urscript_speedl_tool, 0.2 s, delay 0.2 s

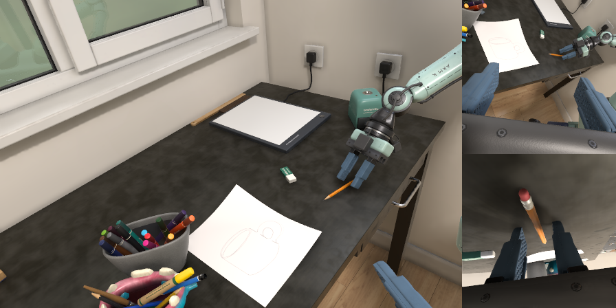R 233 558 647, -57 73 -37, 55 0 -84, 34. L 57 287 161, -3 41 91, 92 -35 18, 94. Camera 576, -7 56 83, 99 13 0

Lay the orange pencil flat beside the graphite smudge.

speedl(in_tool([0.000, 0.000, 0.000, 0.00, 0.00, 0.00]), a=5) # right
rq_move(255) # right
speedl(in_tool([0.000, 0.000, 0.000, 0.00, 0.00, 0.00]), a=5) # left
rq_move(0) # left
